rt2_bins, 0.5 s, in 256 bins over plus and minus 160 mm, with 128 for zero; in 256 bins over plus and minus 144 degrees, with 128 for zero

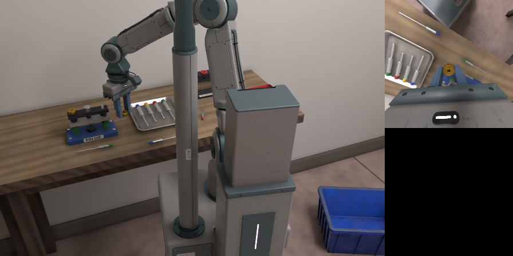R 339 314 120, 0 0 -100, -72 70 0, 29. Base. Camera -820 242 808, 82 -12 -56, -15 -99 -1

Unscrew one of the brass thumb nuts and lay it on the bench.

0 125 126 61 128 128 103 255 128 128 128
